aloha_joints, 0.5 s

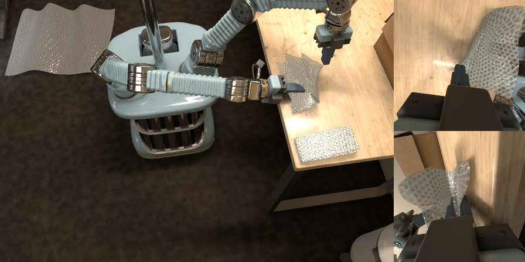R joints -42 59 35 55 6 25 45, 391 466 880, 0 96 -28, 1 -28 -96, 9. L joints 0 4 -42 46 -3 108 -45, 331 552 948, 23 0 -97, 0 -100 0, 0. Torso joints 241. Camera 950 89 1930, -40 2 -91, 14 99 -4
[0.004, 0.069, -0.727, 0.802, -0.055, 1.882, -0.790, 0.00, -0.742, 1.027, 0.605, 0.968, 0.098, 0.439, 0.782, 0.09, 0.241]

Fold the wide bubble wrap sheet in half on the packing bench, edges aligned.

[-0.152, -0.061, -0.591, 1.055, -0.237, 1.754, -0.578, 0.01, -0.742, 1.027, 0.605, 0.968, 0.098, 0.440, 0.783, 0.06, 0.242]
